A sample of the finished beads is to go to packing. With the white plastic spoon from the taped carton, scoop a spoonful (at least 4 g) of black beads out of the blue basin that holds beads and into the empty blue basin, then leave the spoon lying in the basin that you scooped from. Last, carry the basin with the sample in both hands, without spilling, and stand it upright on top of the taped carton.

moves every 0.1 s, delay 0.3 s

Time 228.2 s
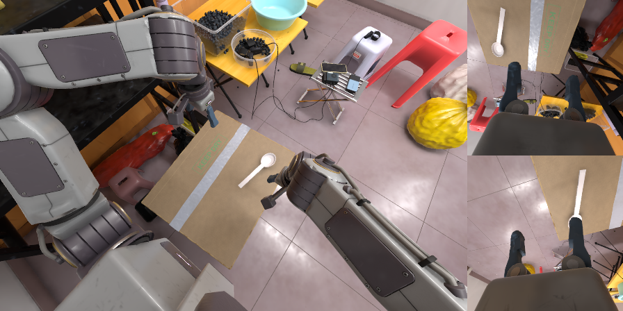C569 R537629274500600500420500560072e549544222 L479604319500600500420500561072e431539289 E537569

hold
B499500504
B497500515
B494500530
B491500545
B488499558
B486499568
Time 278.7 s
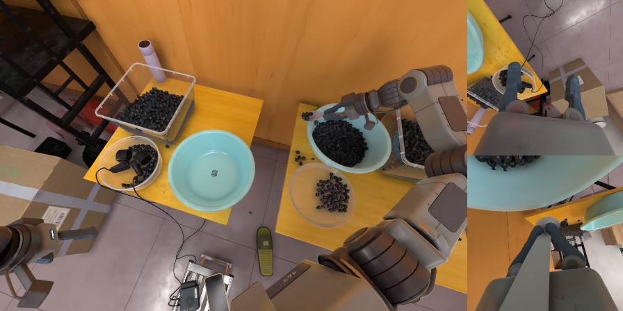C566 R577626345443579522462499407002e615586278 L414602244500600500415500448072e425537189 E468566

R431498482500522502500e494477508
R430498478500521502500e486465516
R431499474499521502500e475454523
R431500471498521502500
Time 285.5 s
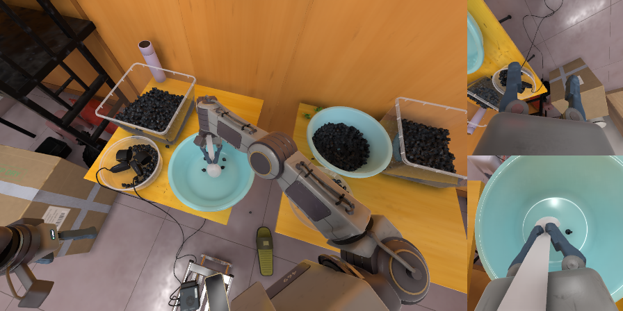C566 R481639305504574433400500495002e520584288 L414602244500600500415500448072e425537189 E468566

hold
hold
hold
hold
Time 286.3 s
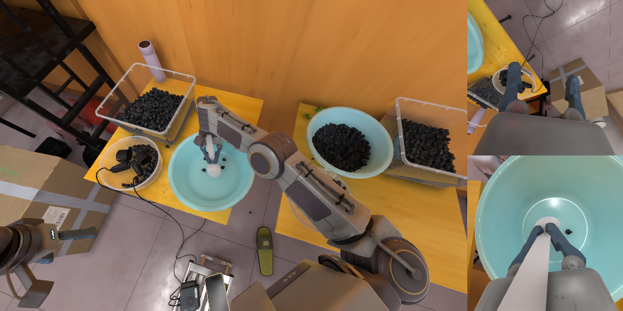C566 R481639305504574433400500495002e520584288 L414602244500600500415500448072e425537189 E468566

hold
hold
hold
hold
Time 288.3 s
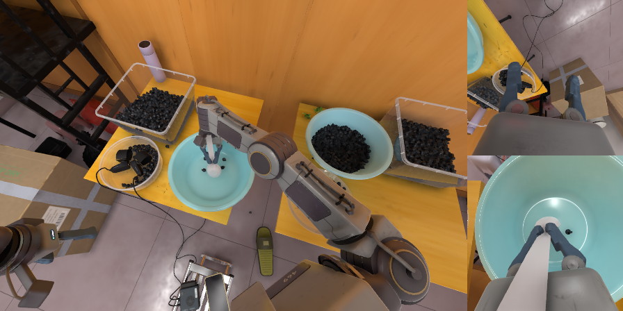C566 R481639305504574433400500495002e520584288 L414602244500600500415500448072e425537189 E468566

hold
hold
hold
hold
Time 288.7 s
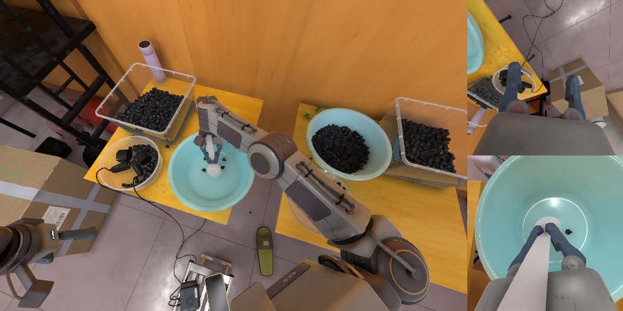C566 R481639305504574433400500495002e520584288 L414602244500600500415500448072e425537189 E468566

hold
hold
hold
hold
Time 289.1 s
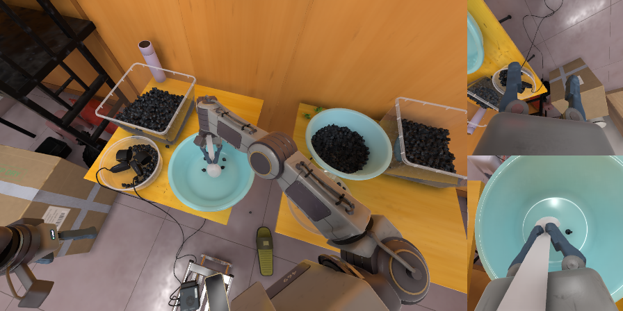C566 R481639305504574433400500495002e520584288 L414602244500600500415500448072e425537189 E468566

hold
hold
hold
hold
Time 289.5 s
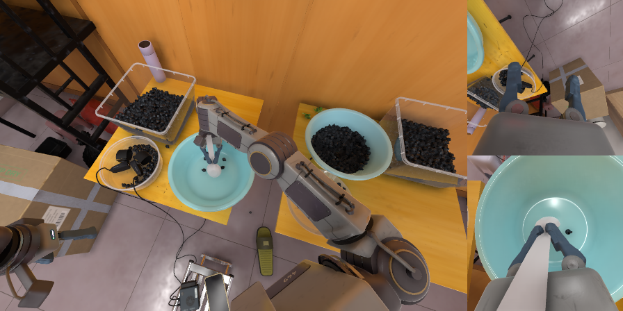C566 R481639305504574433400500495002e520584288 L414602244500600500415500448072e425537189 E468566

hold
Re504495505
Re510490508
Re514488510
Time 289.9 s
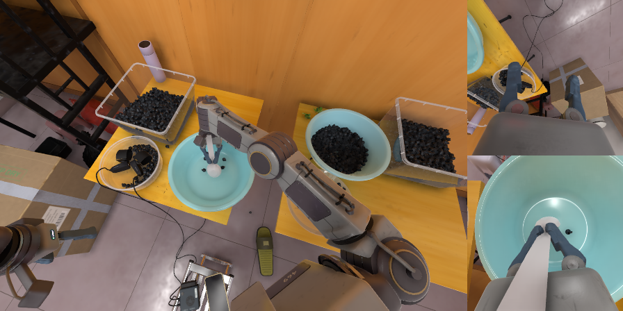C566 R481639305504574433400500495002e520584288 L414602244500600500415500448072e425537189 E468566

Re515490511
Re515494510
Re513500510
hold
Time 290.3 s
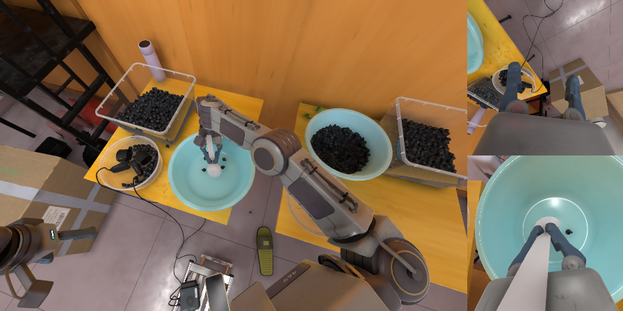C566 R481639305504574433400500494002e523580290 L414602244500600500415500448072e425537189 E468566

R500498499503500500500
R500494497506500501500
R500488494512500501500
R500483492516500501500
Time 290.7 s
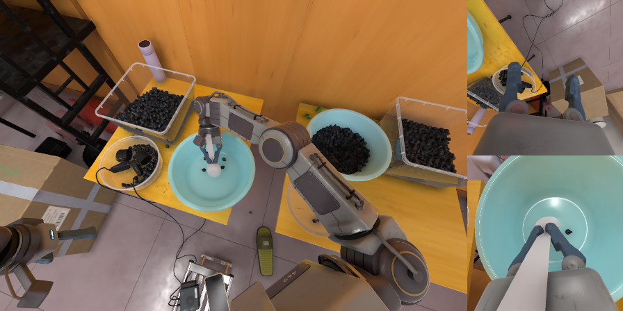C566 R481639305504575434400500494002e526580293 L414602244500600500415500448072e425537189 E468566

R501478491520500501500
R501476490522500501500
R502473490524500501500e501441465
R502471491524500501500e499446460
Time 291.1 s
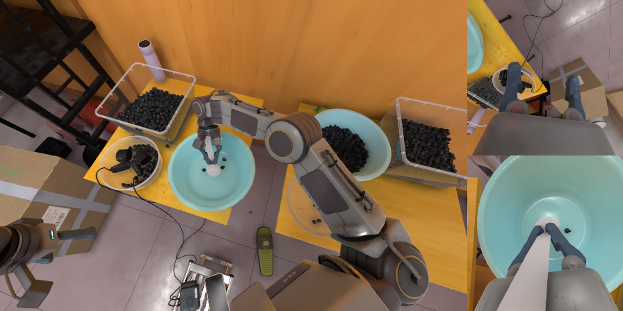C566 R487635303503583444400500495002e534565290 L420602245500600500414500448072e430537189 E468566

R504465496522500501500e501452459
R508460502519500501500e506459462
R519460510515499501500
R531464516511498501500
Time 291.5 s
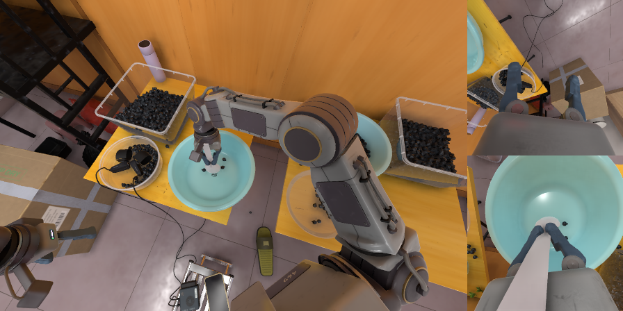C566 R487626300501595468400500495002e535546278 L420602245500600500414500448072e430537189 E468566

R547475518508497501500
R558486518507496501500
R566495517507495501500
R569500515507495500500e518482479
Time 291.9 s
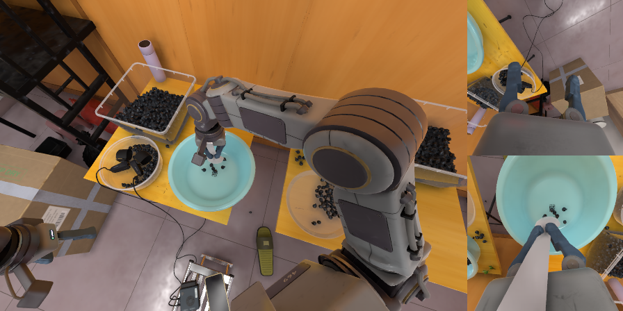C566 R494614303500599485400499494002e540535268 L420602245500600500414500448072e430537189 E468566

R570502515507495500500e514485480
R571502515507495500500
R571502515507495501500
R571502515507495501500
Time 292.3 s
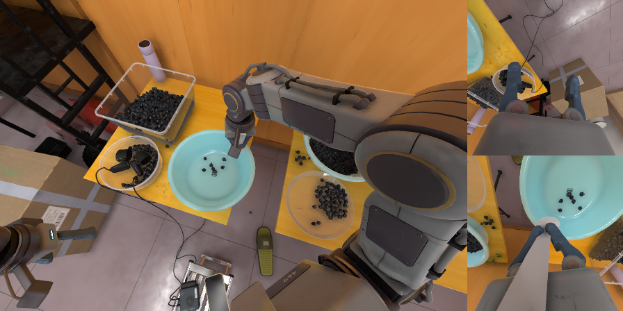C566 R515611309499600493401498489002e547528262 L420602245500600500414500448072e430537189 E468566

R571503515507495501500
R571503515508495500500
R570503515508495500500
R571503515508495500500e515499506
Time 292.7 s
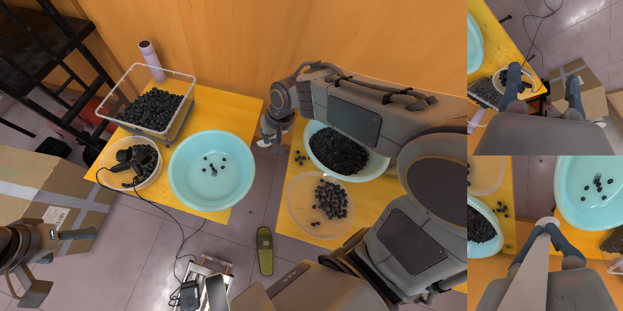C566 R531612314497600501402497483002e547526259 L414602244500600500415500448072e425537189 E468566

R571503515507495500500e509503512
R571503515507495500500e504507519
R571502515507495501500e508509523
R571502515508494501500
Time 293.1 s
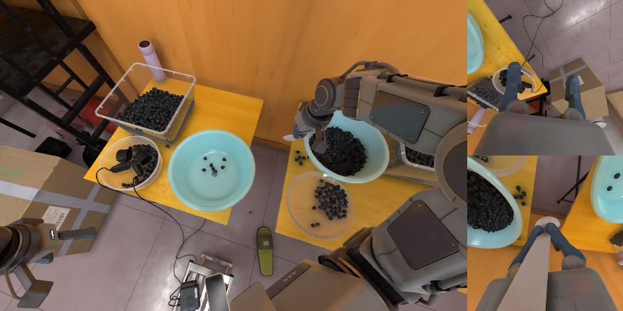C566 R554613319495599510403497477002e553525260 L414602244500600500415500448072e425537189 E468566

R572502515508495501500e529509524
R571502514508495500500e534511524
R569502514507495500500
R565502513506495500500
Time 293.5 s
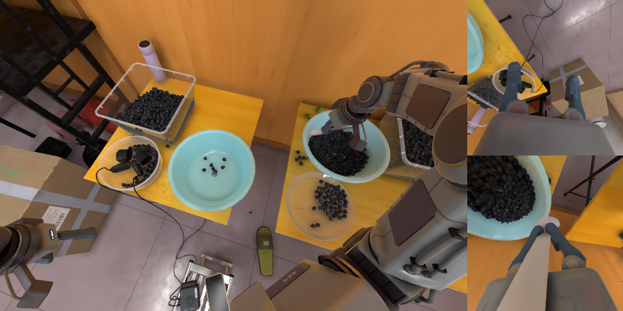C566 R576613323492598517404497471002e558527267 L414602244500600500415500448072e425537189 E468566

R553503510505496500500
R540503507504498500500e526511510
R523502504
hold
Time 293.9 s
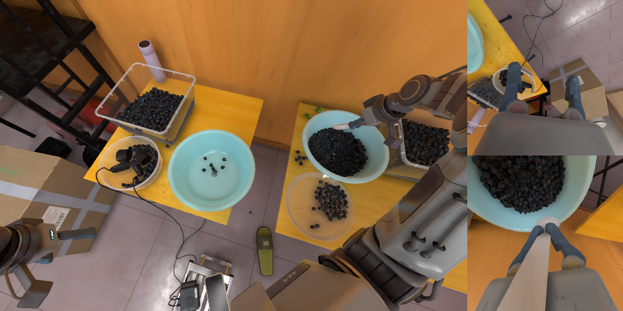C566 R598614328489596524406498466002e572531273 L414602244500600500415500448072e425537189 E468566

hold
R501500501
hold
hold
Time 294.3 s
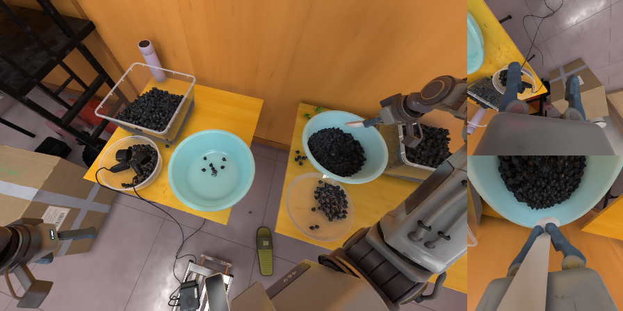C566 R606614329489596527407499465002e575533275 L414602244500600500415500448072e425537189 E468566

hold
hold
hold
hold
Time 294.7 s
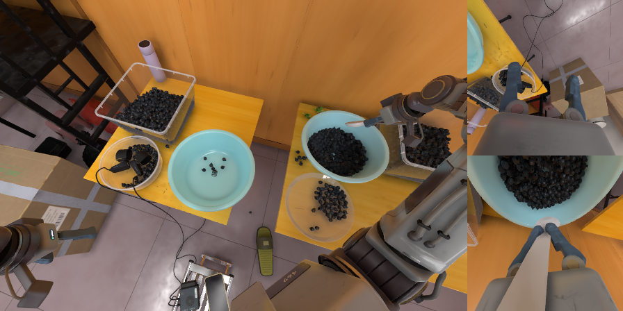C566 R606614330489596527407500465002e575533275 L414602244500600500415500448072e425537189 E468566

hold
hold
hold
hold
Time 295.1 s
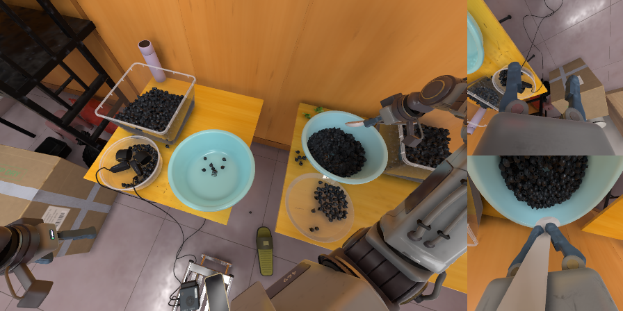C566 R606614330489596527407500465002e575533275 L414602244500600500415500448072e425537189 E468566

hold
hold
hold
hold
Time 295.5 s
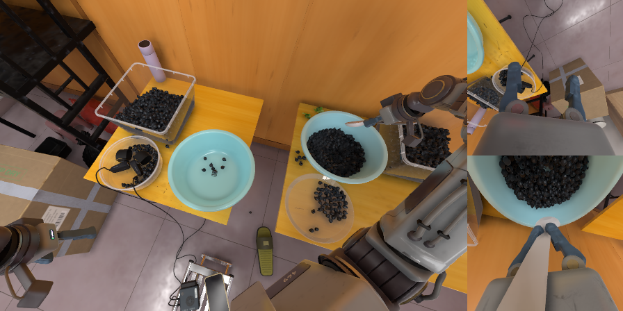C566 R606614330489596527407500465002e575533275 L414602244500600500415500448072e425537189 E468566

R498505500
R497512500
R493523501500499499500
R491533501
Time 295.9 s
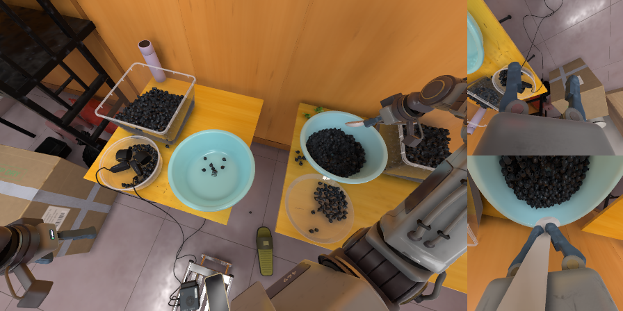C566 R606614330489596527407500465002e575533275 L414602244500600500415500448072e425537189 E468566

R489540502
R488544501
R489544500
R490542499501500500500
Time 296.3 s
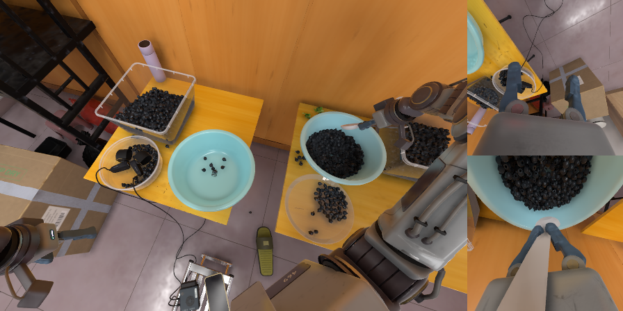C566 R604622330490596527407500464002e574536279 L414602244500600500415500448072e425537189 E468566

R493536497
R497530495
R500524494
R502520492
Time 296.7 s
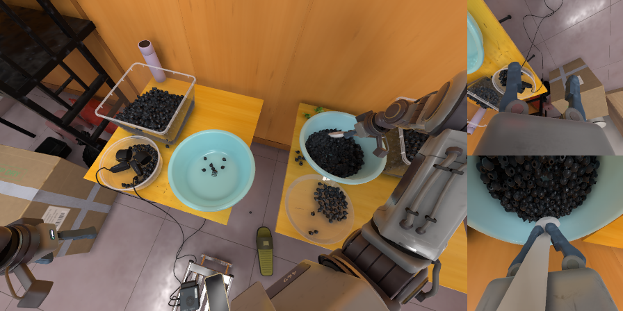C566 R600636330490596527407500464002e575542285 L414602244500600500415500448072e425537189 E468566

R503518492
R503517492
R503517492
R503517492
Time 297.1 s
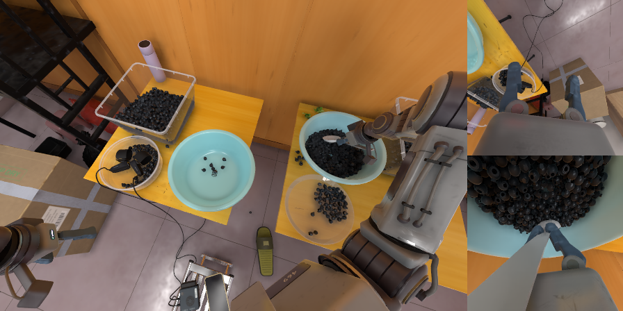C566 R600644328490596528407501464002e577546288 L414602244500600500415500448072e425537189 E468566

R503517492
R503516492
R502513494
R502509496500500500524
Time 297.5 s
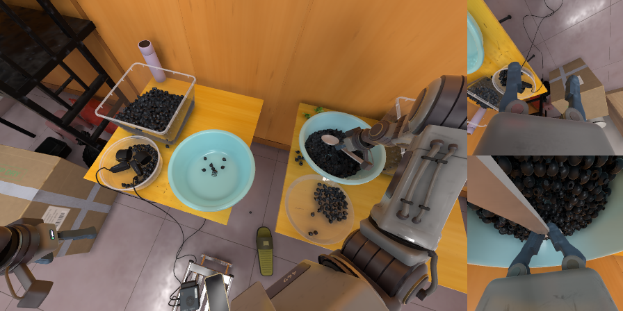C566 R601650326490596528407500463002e579549290 L414602244500600500415500448072e425537189 E468566

R501505497
hold
hold
hold
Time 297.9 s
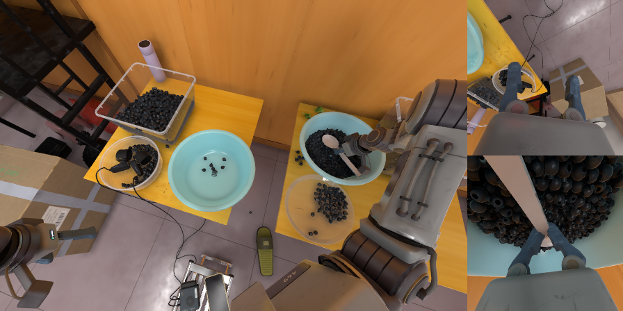C566 R602654324490596528407500464004e580551291 L414602244500600500415500448072e425537189 E468566

hold
hold
hold
hold
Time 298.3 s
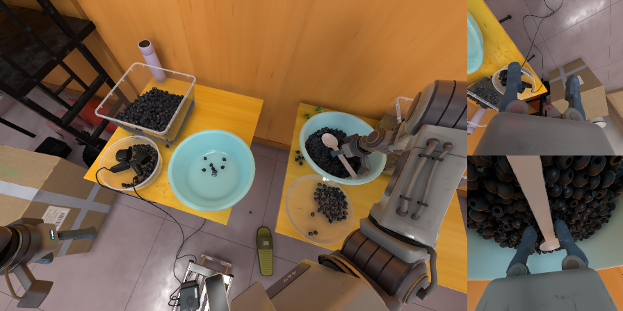C566 R602654323490596528407500463030e580551291 L414602244500600500415500448072e425537189 E468566

hold
hold
hold
hold
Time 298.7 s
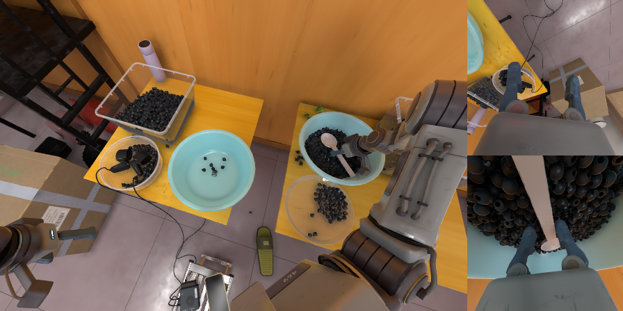C566 R602654323490596528407500463030e580551291 L414602244500600500415500448072e425537189 E468566

hold
hold
hold
hold
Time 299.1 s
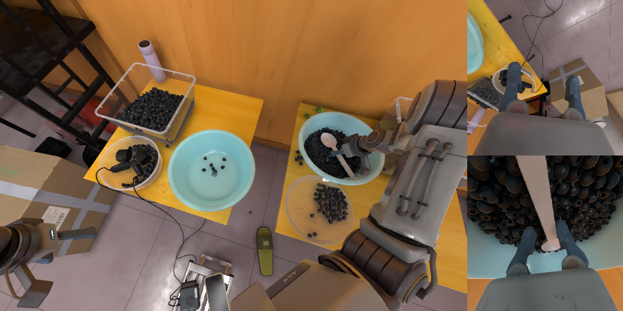C566 R602654323490596528407500463030e580551291 L414602244500600500415500448072e425537189 E468566

hold
hold
hold
hold
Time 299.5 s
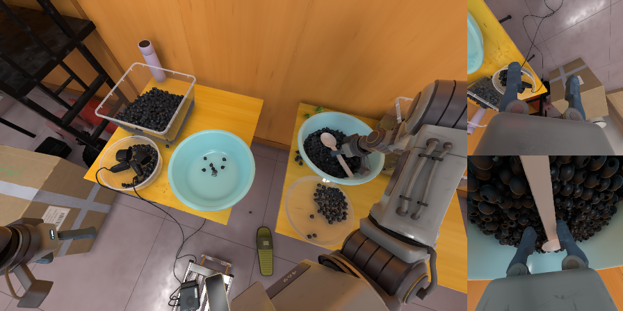C566 R602654323490596528407500463030e580551291 L414602244500600500415500448072e425537189 E468566

hold
hold
hold
hold
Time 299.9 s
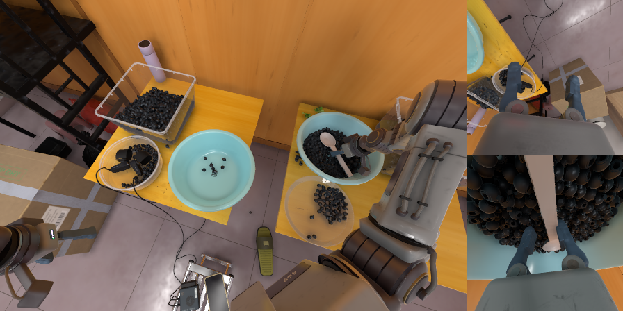C566 R602654323490596528407500463030e580551291 L414602244500600500415500448072e425537189 E468566

R500495500
R501490499500502500500
R502484501501505500500
R502482504503510500500
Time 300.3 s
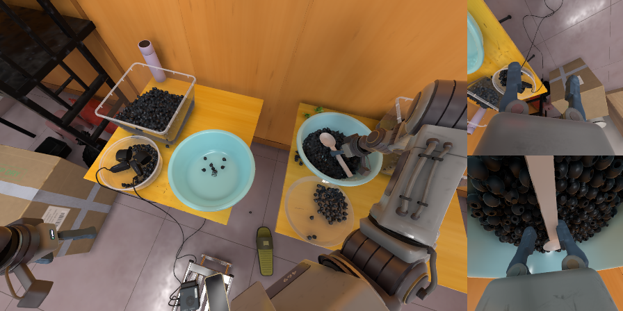C566 R602654323490596528407500463030e580551291 L414602244500600500415500448072e425537189 E468566

R502485511505515500500
R501490517506520500500
R500495522507522501500
R500498524508523501500
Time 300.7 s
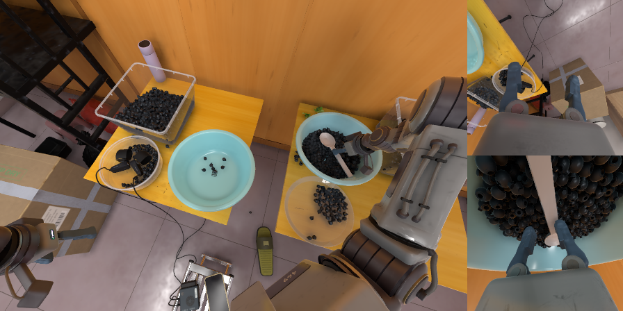C566 R602649324492595530405501470030e579547289 L414602244500600500415500448072e425537189 E468566

R500499524508524501500
R500500524508524500500
R501500524508524500500
R502500525509523499500
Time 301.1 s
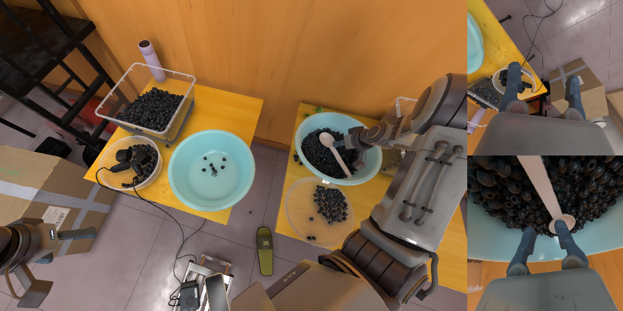C566 R603648331499592538400502494030e577547289 L414602244500600500415500448072e425537189 E468566

R506500527510523499500
R508500529510521498500
R511501528509517498500
R512501527507513498500
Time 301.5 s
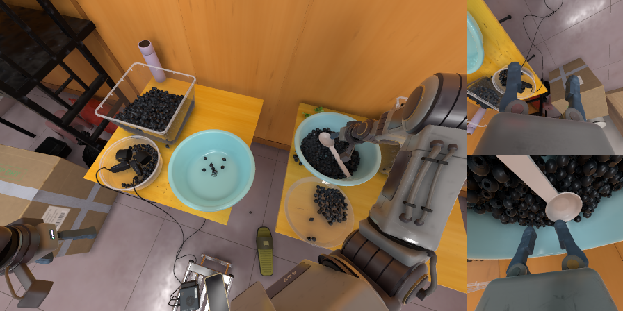C566 R603648339511588545402501521030e574548290 L414602244500600500415500448072e425537189 E468566

R512501524505508498500
R510500522
R509500520
R509500520
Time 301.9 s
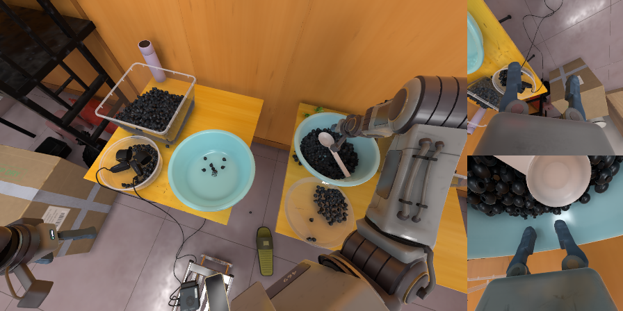C566 R606648348522584550408500539030e574552293 L414602244500600500415500448072e425537189 E468566

R510500520
R510500520
R509500519
R509500519
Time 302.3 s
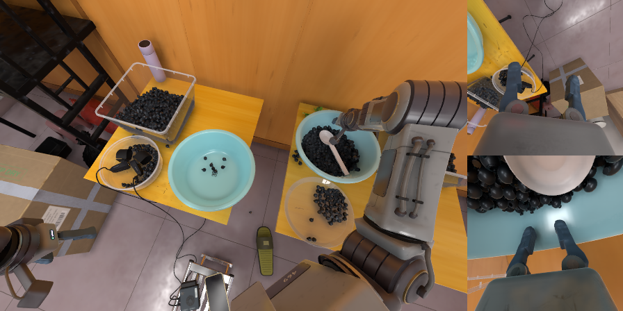C566 R610648355523583551409500542030e575556295 L414602244500600500415500448072e425537189 E468566

R509499519
R509499520
R509499520
R509498519500500500500
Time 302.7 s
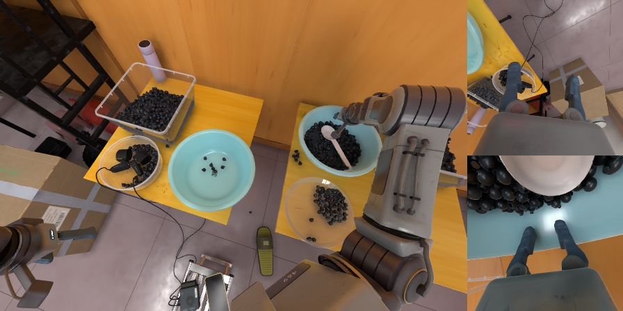C566 R612648361523583551409500541030e577560297 L414602244500600500415500448072e425537189 E468566

R507494513498498501500
R502487506496495501500
R496477493493490502500
R490469481491486502500
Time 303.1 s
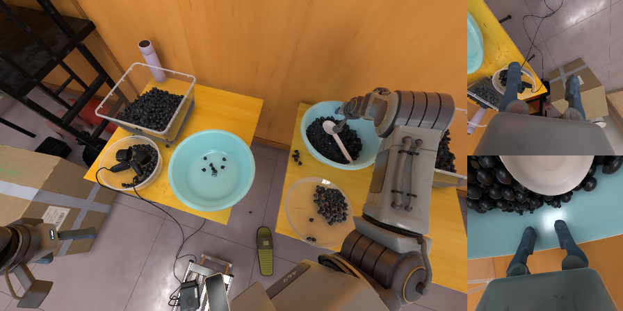C566 R622648366524583551409500542030e585564297 L420602245500600500414500448072e430537189 E468566

R486466471489482502500
R484467466488480501500
R483473464488479499500
R483480464489478497534
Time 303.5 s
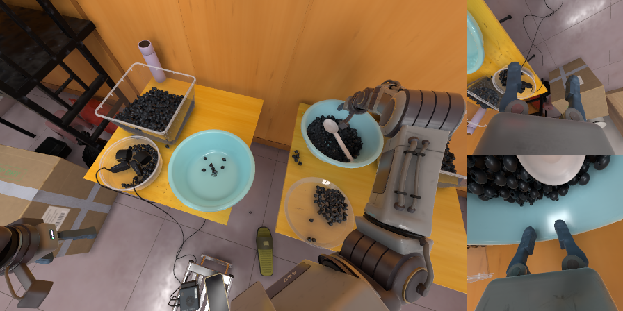C566 R614640365516587547405501531030e579557294 L414602244500600500415500448072e425537189 E468566

R484488465491477495500
R485494466493477494500
R485498467494476493500
R485500468494476492500
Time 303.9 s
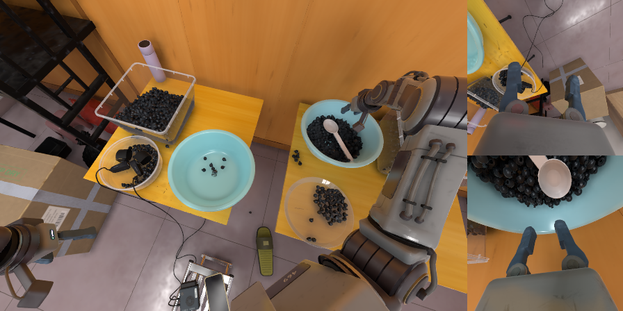C566 R609632353508592538400505507031e575547289 L414602244500600500415500448072e425537189 E468566

R485501468494476492500
R485502468494477492500
R486503468494477492500
R486503468495477492500
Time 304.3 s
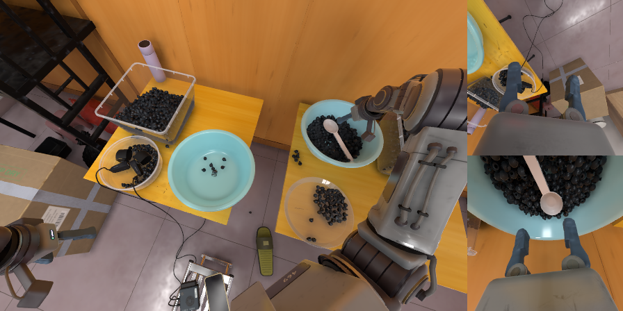C566 R604631343506594534403513480063e569542287 L414602244500600500415500448072e425537189 E468566

R486502468495476492500
R486502469495476492500
R486502468494476492500
R486502469494477492500
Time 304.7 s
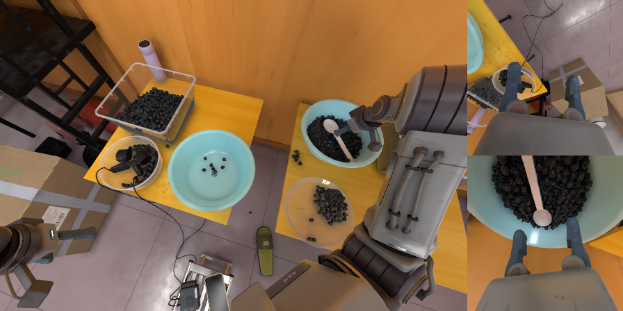C566 R599632333506595530413520455064e561540285 L414602244500600500415500448072e425537189 E468566

R486502468494477492500
R486502469495477492500
R486502470495477492500
R487502472495479493500
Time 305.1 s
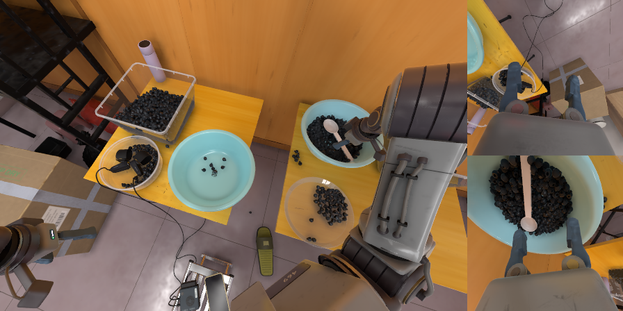C566 R595632323508596526430524433064e554538282 L414602244500600500415500448072e425537189 E468566

R490501477496483494500
R493501483497487496500
R496500490
hold
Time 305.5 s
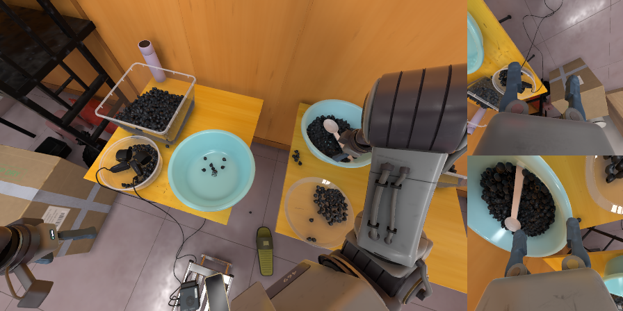C566 R590633313510597523451525416064e547537279 L414602244500600500415500448072e425537189 E468566

hold
hold
hold
hold
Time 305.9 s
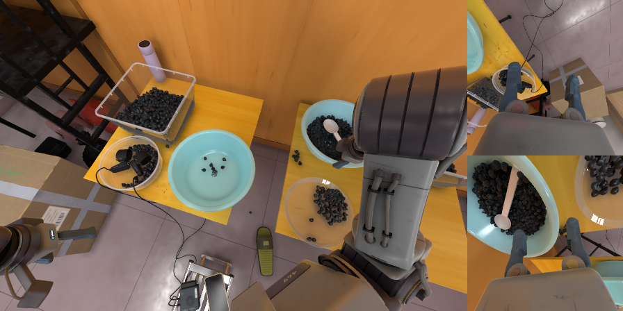C566 R589633309510597523459525412064e545537278 L414602244500600500415500448072e425537189 E468566

hold
hold
hold
hold
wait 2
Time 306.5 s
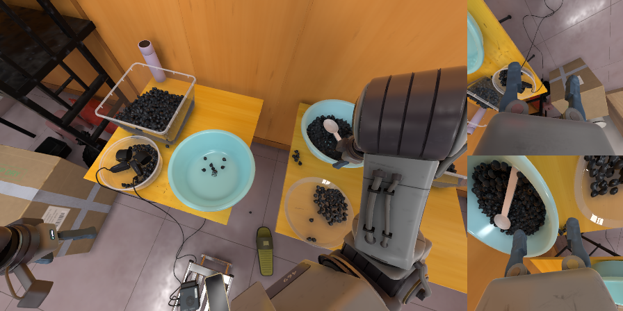C566 R589633309510597522459525412064e545537278 L414602244500600500415500448072e425537189 E468566

hold
hold
R500504499
R500509498500500499500
